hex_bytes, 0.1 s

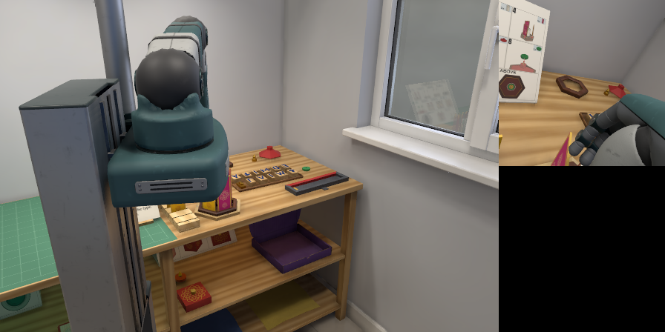R -193 540 1345, -24 95 18, 27 -11 96, 18, tips 16 30 124, 21 63 125, 4 64 125. Base. Camera 729, -1 37 93, 100 1 0

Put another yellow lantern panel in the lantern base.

85D7F981A82A79D74ACF9800800800800800800800800800800800800
